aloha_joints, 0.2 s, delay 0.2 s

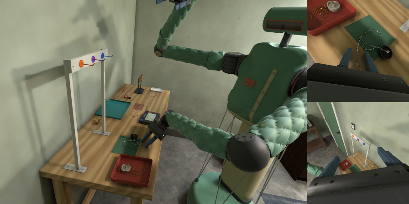R joints 83 59 -25 130 -106 96 32, 603 -319 729, 87 22 -44, 33 -93 18, 110. L joints 76 9 -110 103 -156 89 112, 710 -174 17, 74 6 -67, 8 -100 0, 36. Torso joints 715. Camera 1075 489 642, -45 -78 -43, -89 45 12
[1.325, 0.150, -1.912, 1.793, -2.721, 1.550, 1.961, 0.33, 1.441, 1.029, -0.434, 2.270, -1.858, 1.683, 0.550, 1.00, 0.715]

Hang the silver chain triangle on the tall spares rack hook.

[1.333, 0.148, -1.922, 1.790, -2.707, 1.539, 1.969, 0.22, 1.442, 1.028, -0.435, 2.268, -1.858, 1.684, 0.549, 1.00, 0.715]
